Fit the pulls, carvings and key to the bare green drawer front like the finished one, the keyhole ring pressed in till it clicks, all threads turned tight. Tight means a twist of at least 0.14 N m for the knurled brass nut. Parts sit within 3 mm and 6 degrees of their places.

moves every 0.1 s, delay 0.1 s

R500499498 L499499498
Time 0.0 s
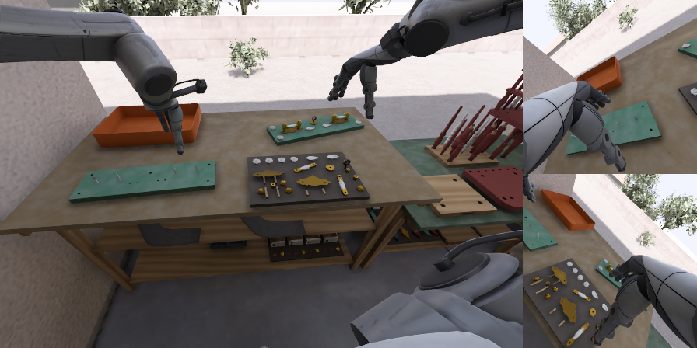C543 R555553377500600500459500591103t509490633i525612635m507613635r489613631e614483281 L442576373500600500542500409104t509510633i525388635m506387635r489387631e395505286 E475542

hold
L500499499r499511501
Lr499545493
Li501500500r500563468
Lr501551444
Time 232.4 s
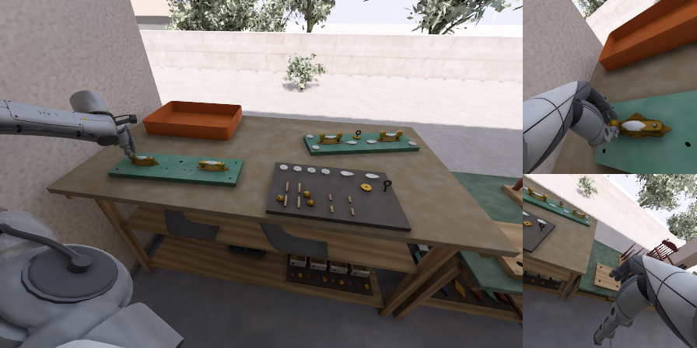C539 R652555270500600500549500587103t509490633i525612635m507613635r489613631e611485166 L378602411499600499523499403012t516464633i525436635m506437635r489454560e371517305 E529539

L499499499501532499500t499489497
L499499499500530499500t498489496
L499499499500531500500t498489496
L499499499500532500500t498489497
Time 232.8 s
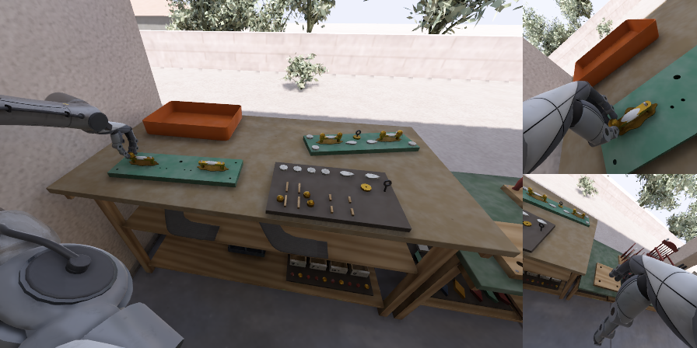C539 R652555270500600500549500587103t509490633i525612635m507613635r489613631e610485166 L377602411500600500475500403012t516464633i525436635m506437635r489454560e371519306 E529539

L500499499499533499500t498489497
L500499499499539499500t498489497
L500499499499546499500t498489496
L501498499500545499500t498489497e524525544
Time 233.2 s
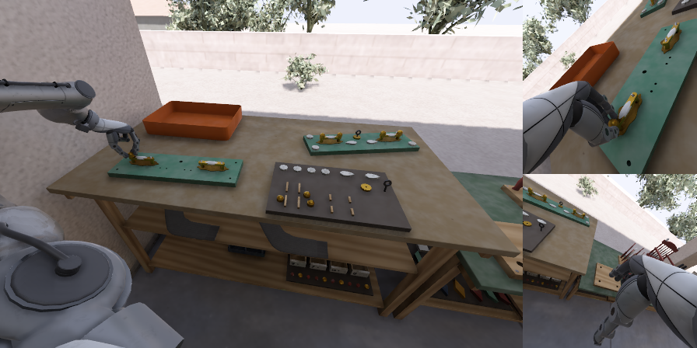C539 R652555270500600500549500587103t509490633i525612635m507613635r489613631e610485166 L377602411499600500429500430012t516464634i525436635m506437635r489454560e375526318 E529539

L501498499500538499500t497489497
L501498499499529500500t497489497
L500499499499519500500t497489496
L500499498499510500500t497489496
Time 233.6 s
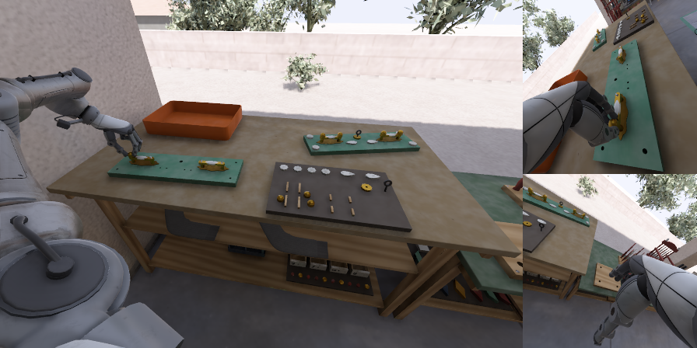C539 R652554270500600500549500587103t509490633i525612635m507613635r489613631e610485166 L377602411500600501404501474012t516464634i525436635m506437635r489454560e385535331 E529539

Lt497489496i499508497
Lt497489497
Lt496491498i499506498m500506498
L501498499t497495499i499504499m500504499
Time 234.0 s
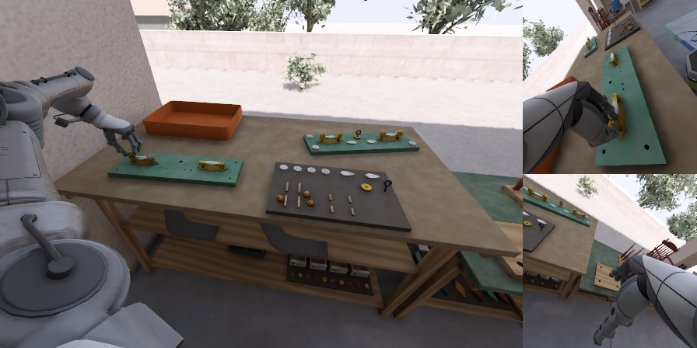C539 R652554270500600500549500587103t509490633i525612635m507613635r489613631e610485166 L377602411500600500402501479012t516464634i526437635m506437635r489454560e386536333 E529539

L501498499500496500500t499498499i500501499m500501499
L500497498500490500500t500500499i500499500m500499500
L500497498500480500500
L500497499500470500500t500500499i500499500
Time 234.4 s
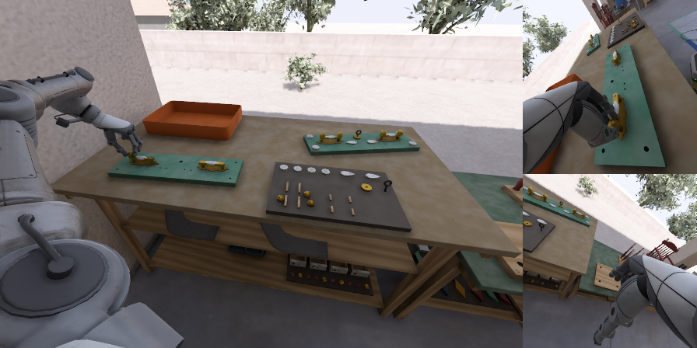C539 R652554270500600500549500587103t509490633i525612635m507613635r489613631e610485166 L377602411500600500405500469014t516466633i526435635m506436636r489454560e382532327 E529539

L500497498501460501500t500501500m500499500
L499498498501453501500t500502500i500498499m500498499
L500498498501456500500i499498500m500498499
L501498499501462500500t500501500
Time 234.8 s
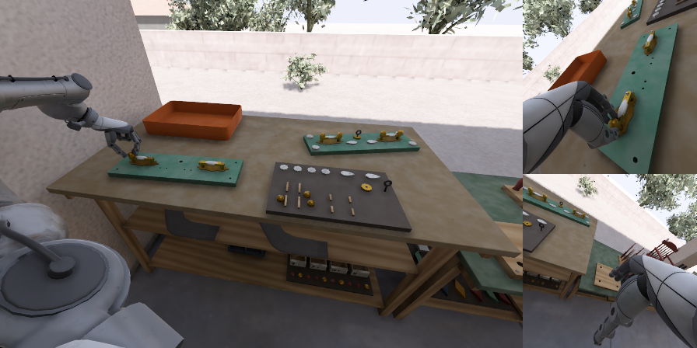C539 R652554270500600500549500587103t509490633i525612635m507613635r489613631e610485166 L377602411499600499439498421018t516467633i526433635m506434635r489454560e373522311 E529539

L501499499501466500500t500499500
L501498499502468500500t500498500i500501500
L501498499502469500500
L502498499502469500500
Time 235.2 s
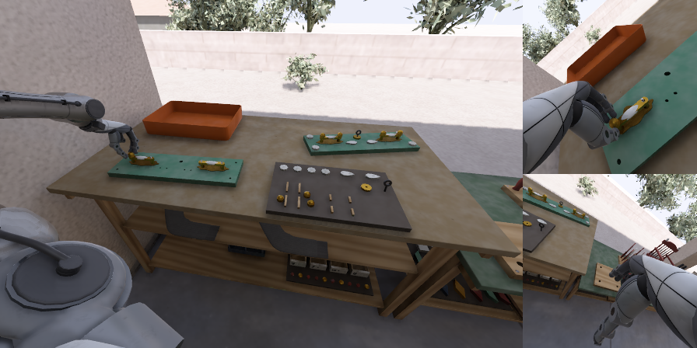C539 R652554270500600500549500587103t509490633i525612635m507613635r489613631e610485166 L377602411500600499485499401018t516467633i525432635m506433635r489454560e371518304 E529539

L502498500501466500500
L501498500501461500500
L501499500501456501500t500501500i500499500m500499500r500501502
L500499500501452501500t500501501m500497501r500501506
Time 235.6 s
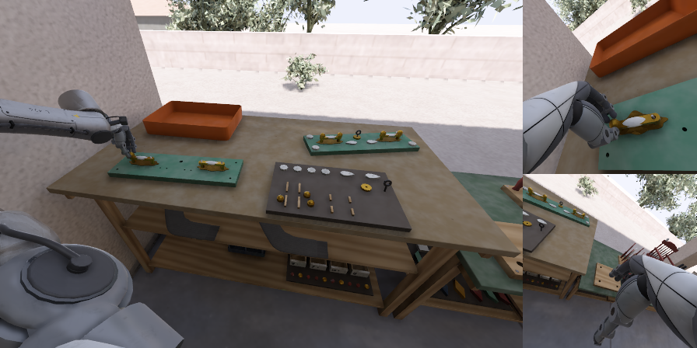C539 R652554270500600500549500587103t509490633i525612635m507613635r489613631e611485166 L377601411500600499537499407017t516466633i526432635m506433635r489454560e371519306 E529539

L500499500501450500500t500502501r500501506
L500499499500449500500r500501505
L501499499499451501500r500501503e516523536
L501499499499457501500
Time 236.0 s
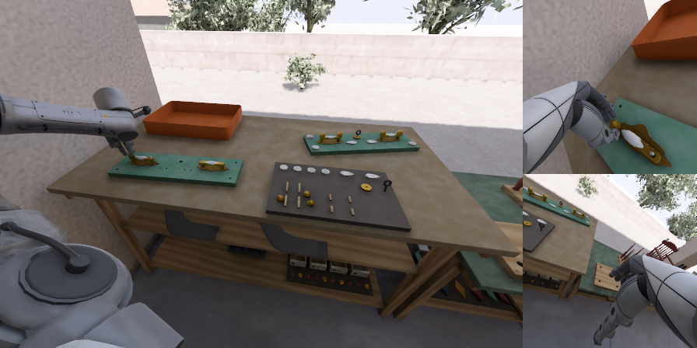C539 R652555270500600500549500587103t509490633i525612635m507613635r489613631e610485166 L377602411501600501590500456022t515468634i526431635m506430636r489455567e375527318 E529539

L502498499499465501500r500501501
L501500498499474500500
L501500498499483500500
L501500499499489500500
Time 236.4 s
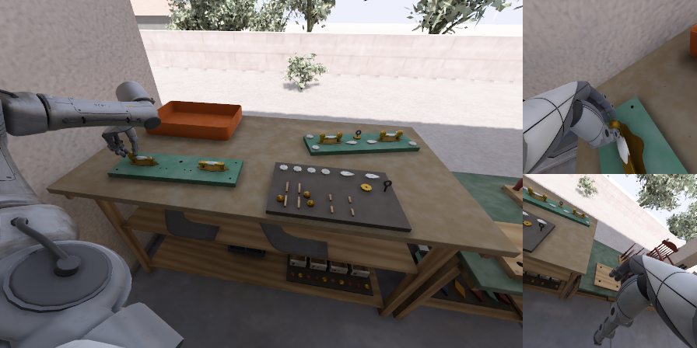C539 R652555270500600500549500587103t509490633i525612635m507613635r489613631e610485166 L377602411500600501600500501022t515469634i526431635m506430636r489457569e380532326 E529539

L501500499499493500500
Lr500500501
L500499499500499500500i500499500r500500502
hold
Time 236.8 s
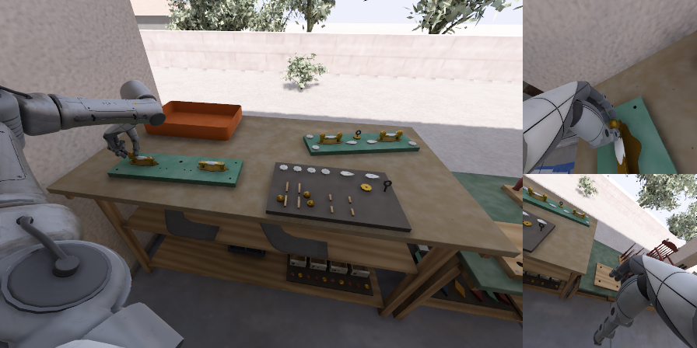C539 R652555270500600500549500587103t509490633i525612635m507613635r489613631e610485166 L377602411500600500600500510022t515468634i526431635m506430636r489457570e382534328 E529539

hold
Lt500498500i500502500m500503499r500500501
Lt501495500i500504500m500506499
Li500505500
Lt500501500i500505500m500504500
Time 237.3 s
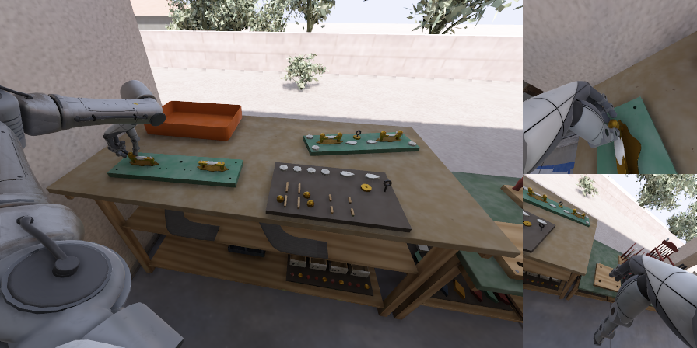C539 R652555270500600500549500587103t509490633i525612635m507613635r489613631e610485166 L377602411500600500600500510017t516466634i526433635m506434635r489457571e382534328 E529539

Lt500501500i500505500m500499500
Li500505500
Lt500496499i500501499m500501499
Lt501491498i499502499m500504499r500500498
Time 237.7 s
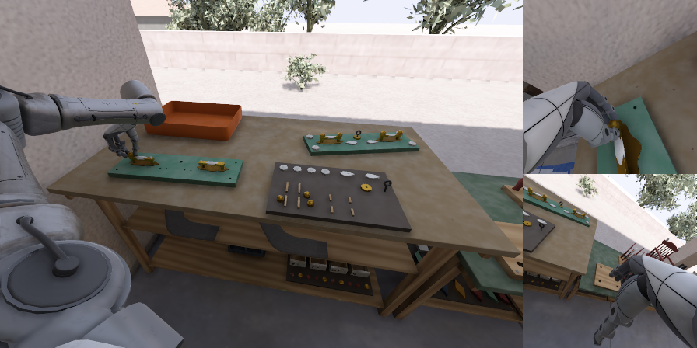C539 R652555270500600500549500587103t509490633i525612635m507613635r489613631e610485166 L377602411500600500600500510015t516467635i526437636m506434635r489457571e382534328 E529539

Lt501491498r500500497
Lt501493498i499503499r500500497
Lt501492498i499504499m500504499r500500497
Lt501491497i499505498m500505498r500500497
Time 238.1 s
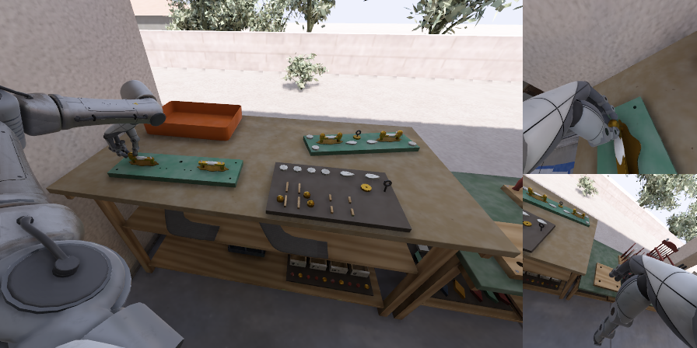C539 R652555270500600500549500587103t509490633i525612635m507613635r489613631e610485166 L377602411500600500600500510013t516465634i525437635m506436635r489457568e382534328 E529539

L500499498500502500500t501490497r500500497
L500499498500506500500t501490497r500499497
L500498498500513500500t500491498r500499497
L500498499500523500500t501489497r500499497
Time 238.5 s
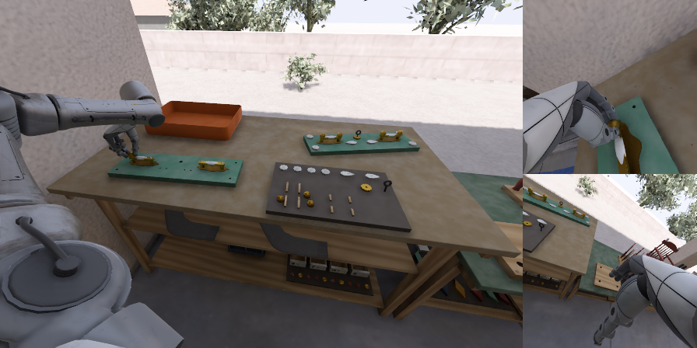C539 R652555270500600500549500587103t509490633i525612635m507613635r489613631e610485166 L377602411500600499600500500013t516465634i525437635m506436635r489456564e380532326 E529539

L500499499501533500500t501488497i499506498m500505498
L499498498501543500500t501486496m500506497r500499498
L499498498500550499500t501486496
L499499499500552499500t501486496r500498499
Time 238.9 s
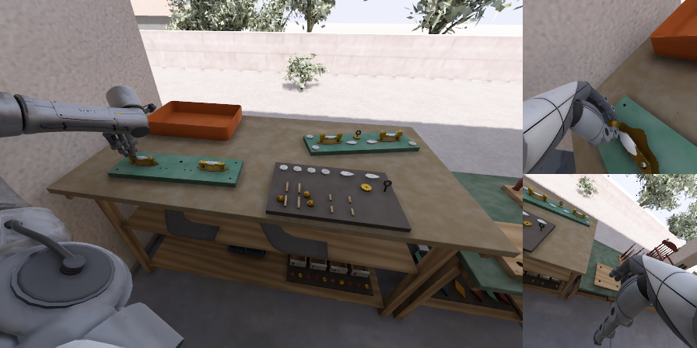C539 R652555270500600500549500587103t509490633i525612635m507613635r489613631e610485166 L377602411500600499583500444012t516465634i526437635m507436635r489455561e374525314 E529539

L499498499501552499500t501486496i499506498
L500498498501552499500t501486496
L499499498501549499500t501487496e495492484
L499499499501541499500t500487496m500507498
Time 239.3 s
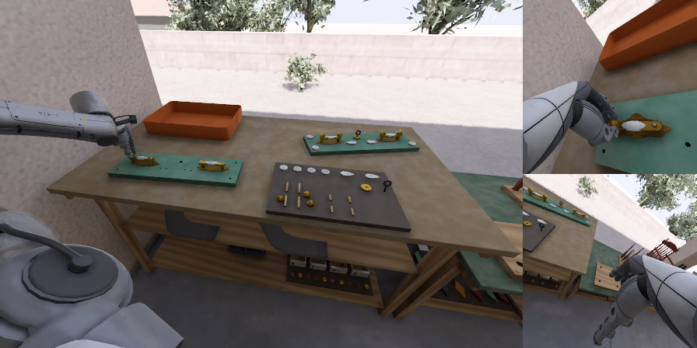C539 R652555270500600500549500587103t509490633i525612635m507613635r489613631e610485166 L377602411500600499523499403012t516464634i526437635m507436635r489453560e371518305 E529539

L499498499501535499500t500488496i498507498
L499498499500532500500t500488497
L499499499500532500500t500488496
L499499499500532500500t500488496
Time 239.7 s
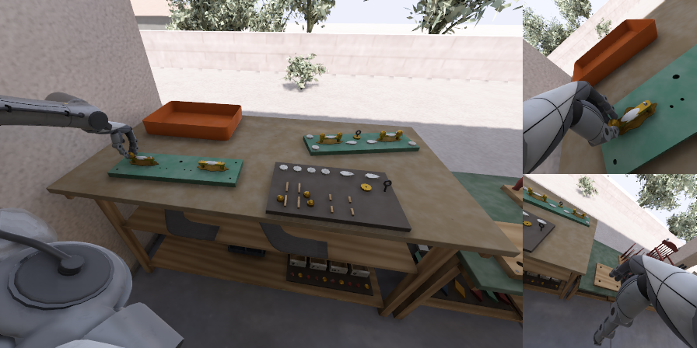C539 R652555270500600500549500587103t509490633i525612635m507613635r489613631e610485166 L377602411499600500474500404012t516464634i526436636m507436635r489453560e371519306 E529539

L499499499500532500500t500488496
L499499499499538500500t500488496m499507497
L500499499499546499500t500488496
L500498500500546499500t500489497
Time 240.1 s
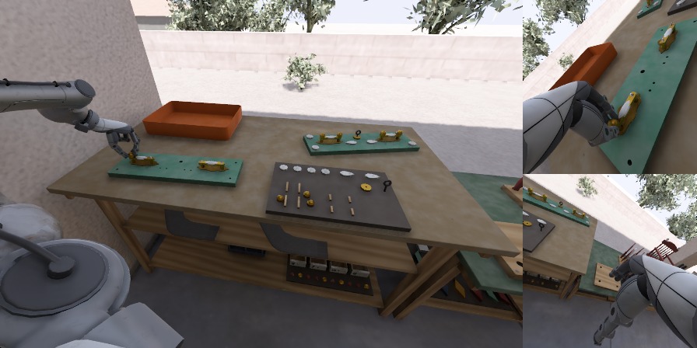C539 R652555270500600500549500587103t509490633i525612635m507613635r489613631e610485166 L377602411499600500426499433012t516464634i526436636m506436635r489453560e375525317 E529539

L500498500500541499500t500489497i499508497
L501498499499532499500t500488497
L500499499499522500500t500488496
L500499498499513501500t500487496
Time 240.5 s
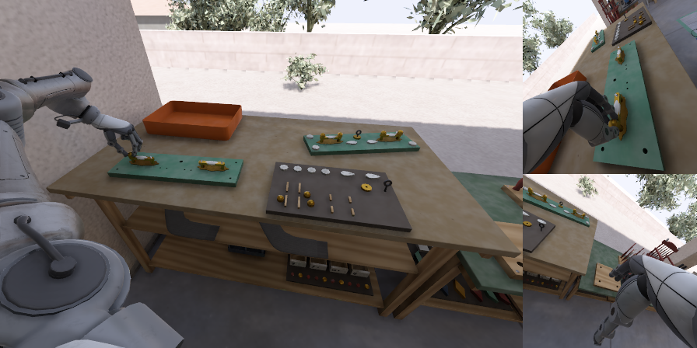C539 R652554270500600500549500587103t509490633i525612635m507613635r489613631e610485166 L377602411501600501403501475011t516464634i526437635m506437635r489453560e384535331 E529539

Lt500488496
Lt500488496
L500498499500500500500t499492498i498505498m500504498
Lt499492498
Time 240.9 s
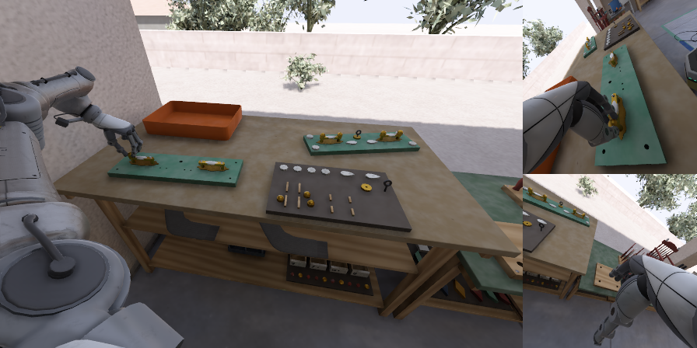C539 R652554270500600500549500587103t509490633i525612635m507613635r489613631e610485166 L377602411500600500402500479012t516464634i526437635m506437635r489453560e386536333 E529539

Lt499493498
L501498499500496500500t500496499i500503499m500502499
L501497498500491500500t500499500i501500500m500501500
L500496498500483500500t500500499m500499500
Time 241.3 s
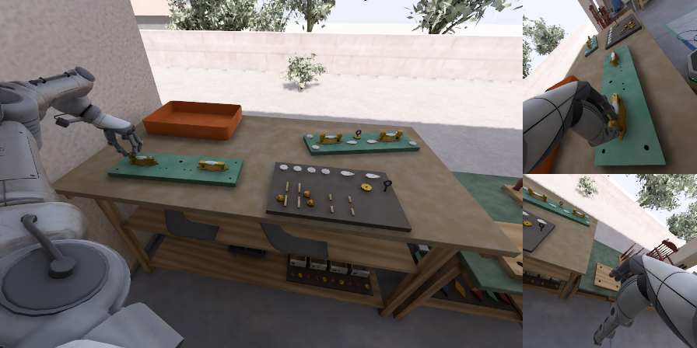C539 R652554270500600500549500587103t509490633i525612635m507613635r489613631e610485166 L377602411500600500404500474013t516466634i526436635m506436635r489453560e384535330 E529539

L500497498500473500500t500500499i500499500m500499500
L500498498500463500500t500501500i499499500m500499500
L499498498500455500500i499498500m500498500
L499498498501454500500t500503500i500497500m500497500
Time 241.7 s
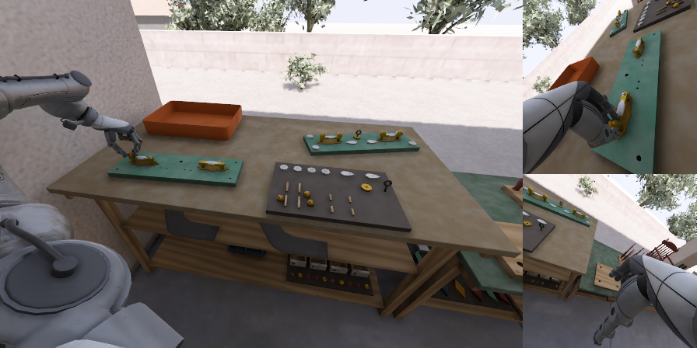C539 R652554270500600500549500587103t509490633i525612635m507613635r489613631e610485166 L377602411500600498429499430017t516467634i526434636m506434635r489453560e375525316 E529539

L500498499502460500500t500501500
L501498499502465500500i500498500
L501499499501467500500i500500499
L501498499501469500500i500501500
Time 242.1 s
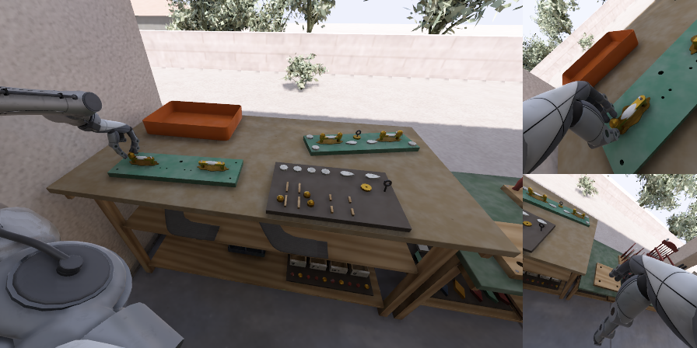C539 R652554270500600500549500587103t509490633i525612635m507613635r489613631e611485166 L377602411500600499476499403020t516468634i526431635m506432635r489453560e371519306 E529539

L502498499501469501500i500499500m500499500r500501503e497497492
L502499499501468501500r500502505
L501498500502463500500r500501505
L500499499501457500500m501499500r500501505
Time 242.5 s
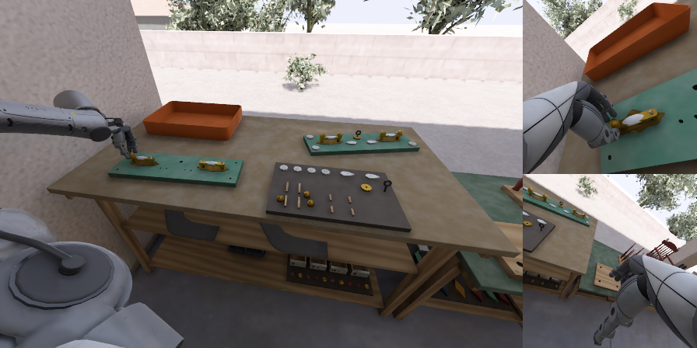C539 R652555270500600500549500587103t509490633i525612635m507613635r489613631e611485167 L377602411500600499524499403021t516468634i526431635m506431635r489455565e371518304 E529539

L500498500501453500500i499500500r500501505
L501499500501450501500r500502504
L500499500500449501500r500501503
L500499500499450501500t500501500
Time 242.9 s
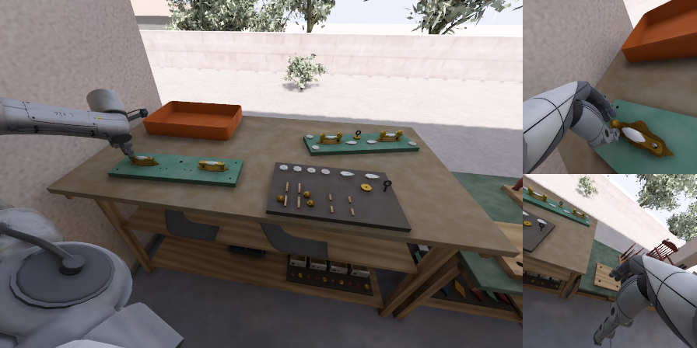C539 R652555270500600500549500587103t509490633i525612635m507613635r489613631e610485167 L377602411500600501582500443022t516468634i525430635m507431635r489457570e373524313 E529539

L501499499499455500500
L502499498499462500500
L501499498499472501500
L501500498499481501500
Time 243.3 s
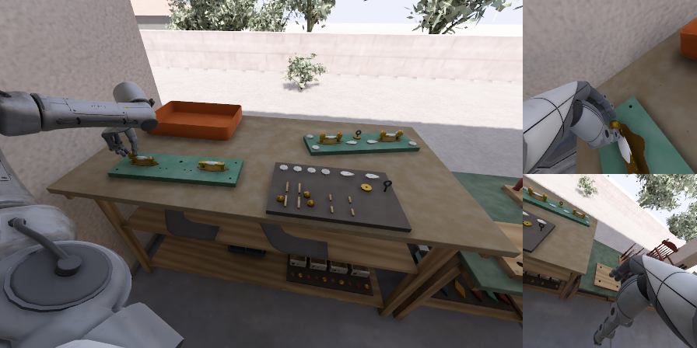C539 R652555270500600500549500587103t509490633i525612635m507613635r489613631e610485166 L377602411500600501600500496022t515469634i525430635m507430635r489456571e379531325 E529539

L501501498499487500500
L501500499499492500500
L501499499500496500500
hold
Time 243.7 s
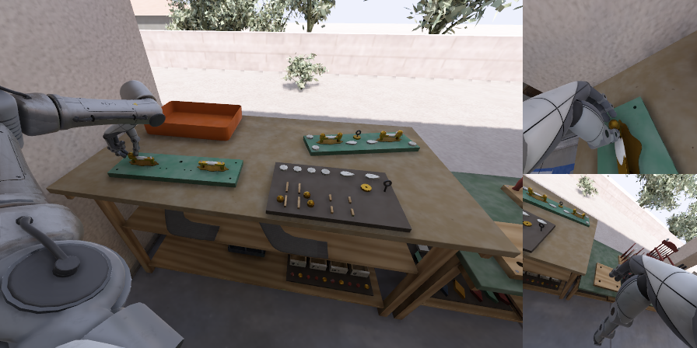C539 R652555270500600500549500587103t509490633i525612635m507613635r489613631e610485166 L377602411500600500600500510022t515469634i525430635m507430635r489456571e382533328 E529539

hold
Lt500499500m500501500
Lt501496500i500504500m500504500
L500499499m500505500
Lt501496500i500504500m500505500
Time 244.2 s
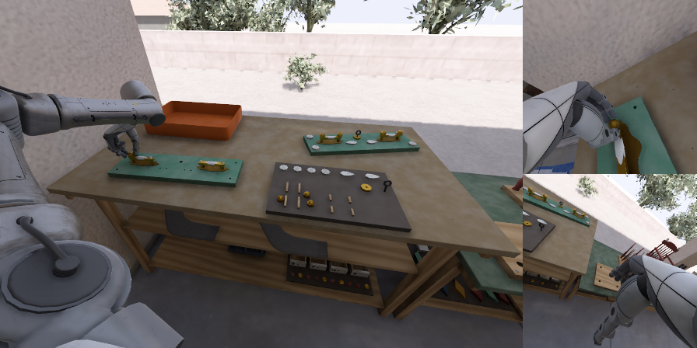C539 R652555270500600500549500587103t509490633i525612635m507613635r489613631e610485166 L377602411500600500600500510017t516467634i525433635m507434635r489456571e382533328 E529539

Lt500501500i500504500m500505500
Li500504500m499500500
Li500505500m500499500
Lt501493499i500501500m500503499
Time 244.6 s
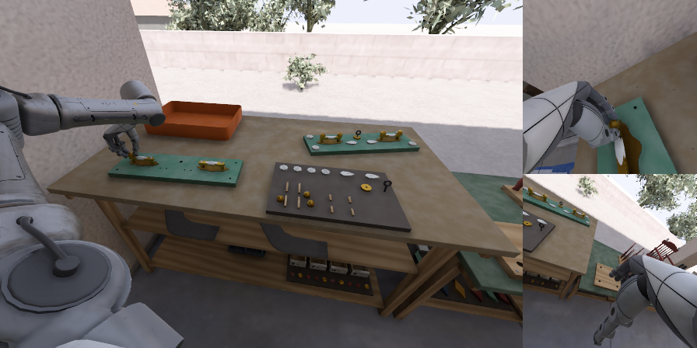C539 R652555270500600500549500587103t509490633i525612635m507613635r489613631e610485166 L377602411500600500600500510016t515468634i526437636m507435636r489456571e382533328 E529539

Lt501488498i499502499m500506498r500500497
Lt501492498i499501498m500504498
Lt501492498i499503498m500504498r500500497
Lt501491498i499504499m500505498r500500497
Lt501490497m499506498r500500497
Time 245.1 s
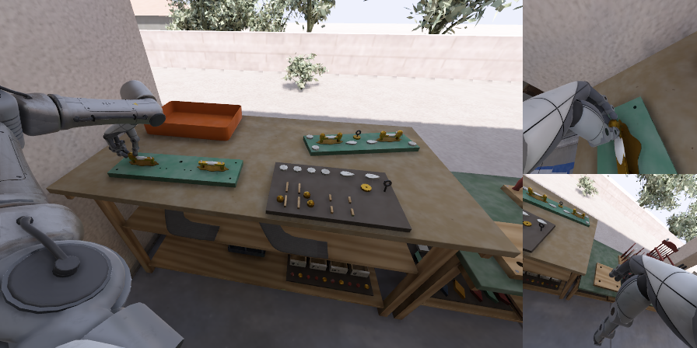C539 R652555270500600500549500587103t509490633i525612635m507613635r489613631e610485166 L377602411500600500600500510014t516466634i525436635m507436635r489456568e382533328 E529539

L500499499500504500500t501490497i500504499r500500497
L500499499500511500500t501491497r500499497
L499499499500521500500t500491498r500499497
L499499499500530500500t500491498r500499497
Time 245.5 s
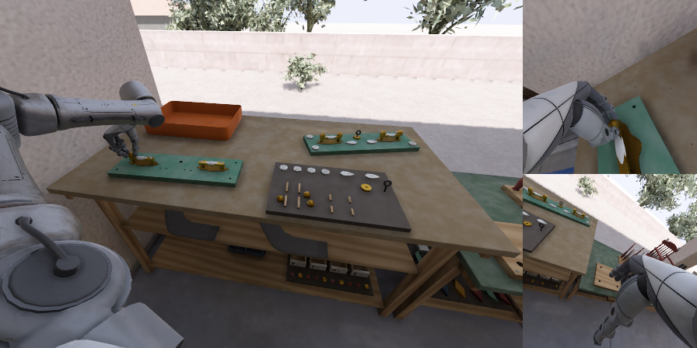C539 R652555270500600500549500587103t509490633i525612635m507613635r489613631e610485166 L377602411500600500600500498013t516466634i526437635m506436635r489456564e379532325 E529539

L499499498500540500500t501489497i499504499r500499498
L500499498501547500500t501487496i499505498r500499498
L500499498501551499500t501485495m500506497r500498499
L499499499500552499500t501486496i499506498
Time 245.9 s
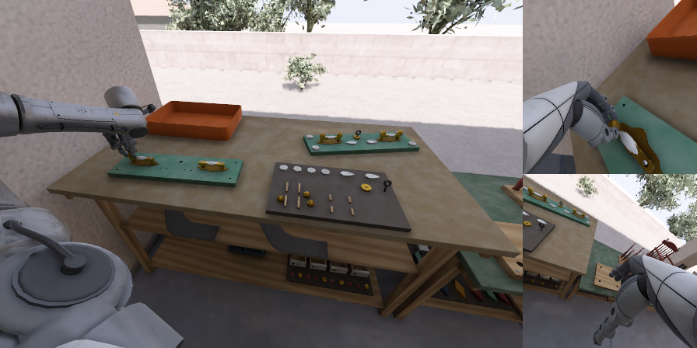C539 R652555270500600500549500587103t509490633i525612635m507613635r489613631e610485166 L377602411499600500581500441013t516465634i526437635m506436635r489454561e373523312 E529539

L499499499500552499500t501487496m500507497
L499499499501550499500t501487496
L499499499501543499500t500487496e497496490
L499499499501536499500t500487496
